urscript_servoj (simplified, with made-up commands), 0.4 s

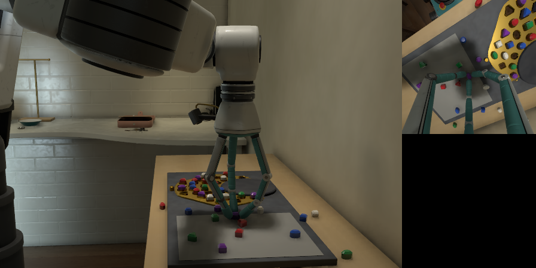R joints 76 28 -92 115 73 -88 49, 487 -4 27, 0 0 -100, 78 63 0, 15, tips 0 -15 198, 12 7 198, -12 7 198. Torso joints 336. Base. Camera 468 -741 301, -6 98 -17, 100 6 0
servoj([1.3317, 0.4816, -1.6024, 2.0108, 1.2684, -1.5377, 0.8558])
rq_move(233)
set_thumb([0.000, -0.015, 0.198])
set_index([0.012, 0.007, 0.198])
set_middle([-0.012, 0.007, 0.198])
set_torso([0.336])
set_base([0.000, 0.000, 0.0000])

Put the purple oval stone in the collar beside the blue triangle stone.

servoj([1.3287, 0.4815, -1.6049, 2.0098, 1.2635, -1.5349, 0.8556])
rq_move(255)
set_thumb([0.000, -0.009, 0.199])
set_index([0.010, 0.006, 0.200])
set_middle([-0.006, 0.003, 0.200])
set_base([0.000, 0.000, 0.0001])
